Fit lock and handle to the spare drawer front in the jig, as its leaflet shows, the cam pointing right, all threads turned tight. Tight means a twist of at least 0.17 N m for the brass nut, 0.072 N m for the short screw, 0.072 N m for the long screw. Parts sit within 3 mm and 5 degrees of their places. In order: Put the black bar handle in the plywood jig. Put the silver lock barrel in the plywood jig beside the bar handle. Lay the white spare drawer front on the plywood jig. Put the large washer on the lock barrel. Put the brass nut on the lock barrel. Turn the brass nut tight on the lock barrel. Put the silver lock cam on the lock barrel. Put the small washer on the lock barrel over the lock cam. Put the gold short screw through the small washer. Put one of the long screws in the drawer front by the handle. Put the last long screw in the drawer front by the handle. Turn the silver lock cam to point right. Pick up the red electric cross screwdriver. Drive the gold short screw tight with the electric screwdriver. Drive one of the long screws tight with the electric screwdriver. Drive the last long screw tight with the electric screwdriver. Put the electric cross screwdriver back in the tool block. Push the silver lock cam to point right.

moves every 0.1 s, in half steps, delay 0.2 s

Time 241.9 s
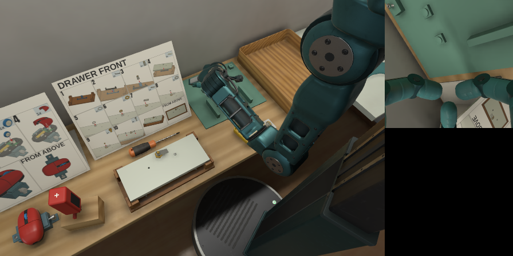C558 R519684406479587544450529418018t500483637i515509637m485508637e564649315

R541524618467512483500
R538530614456510482500
R533534599454506482500
R528534582457502486500
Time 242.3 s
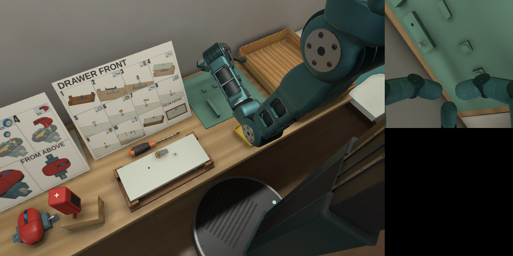C558 R527688427489593534445523420018t500483637i515509637m485508637e552648335

R521532559467500492500
R513526538480500495500
R506516517491500498500
R501504506498500499500
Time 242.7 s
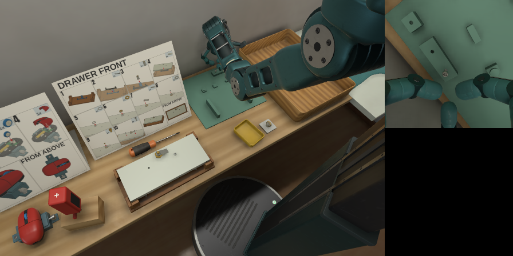C558 R534696445499600503444502417018t500483637i515509637m485508637e545636364

R500500500500500500500
R500500500
hold
R500512500
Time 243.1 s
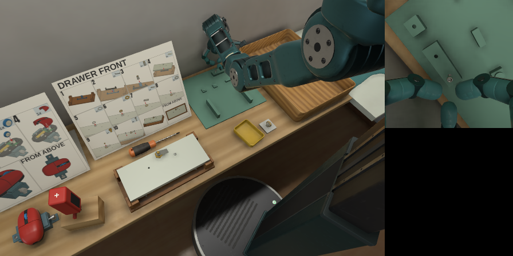C558 R535697447500600500444500417018t500483637i515509637m485508637e544632369

R498526500
R498534499
R498534499
R498532500
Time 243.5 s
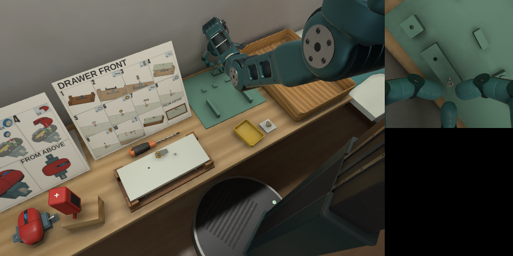C558 R535701447500600500444500417018t500483637i515509637m485508637e544632370

R500530500
R500520500
R500508500
R500500500500500500500
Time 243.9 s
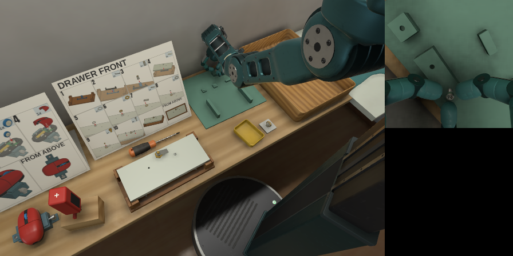C558 R534708446500600500444500417018t500483637i515509637m485508637e544630372

hold
Rt500502500i498499500m502499500
R500500498t500505500i496497500m505497500
Rt500505500
Rt500505500i495497500m505497500
Rt500505500i495497500m505497500
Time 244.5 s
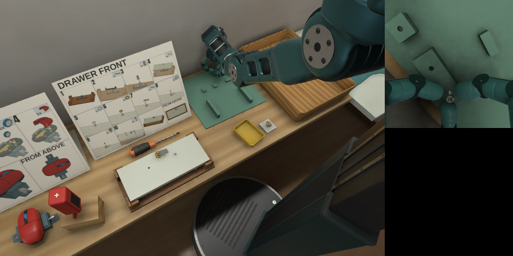C558 R534708446500600500444500417014t500485637i513508637m487507637e543630372

Rt500500499i499500499m501499499
Rt500501498i497498497m503498497
Rt500503496i496497495m505497495
Rt500503498i496498497
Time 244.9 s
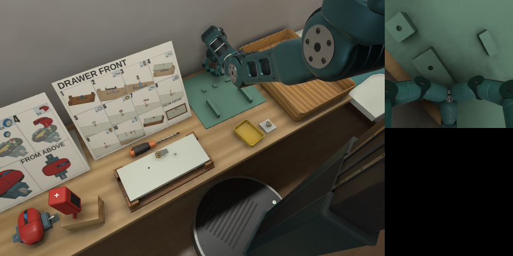C558 R534708446500600500444500417006t500489638i510506638m491505638e543630372

Rm504498497
Rm503498498
hold
R500494498
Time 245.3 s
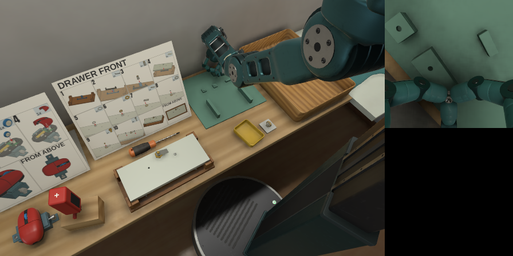C558 R534708446500600500444500417005t500489636i510506636m491505636e543630372

R500484498
R500478500
R500474500
R500476500
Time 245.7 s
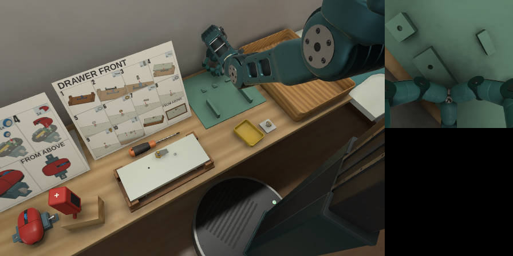C558 R534707446500600500444500417005t500489636i510506636m491505636e544631371

R500480500
R500488500
hold
R500498500
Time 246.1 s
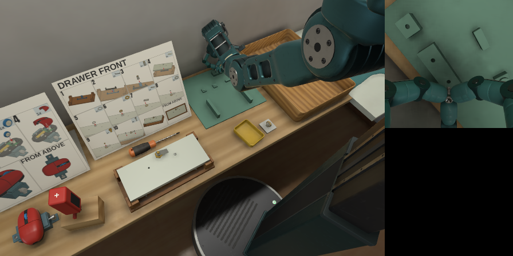C558 R534702446500600500444500417005t500489636i510506636m491505636e544632370

hold
hold
R496482491502500501500
R488462478507500502500
R479452458519498503500
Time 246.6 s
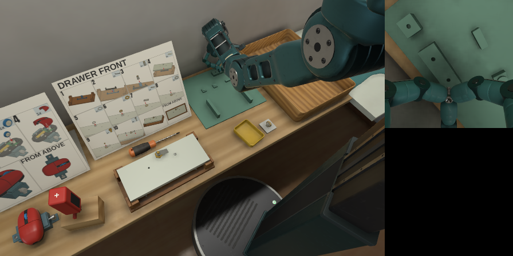C558 R534701446500600500444500417005t500489636i510506636m491505636e544632370

R471452441531496507500
R461456419542492510500
R453460402549486515500
R448466391545480516500
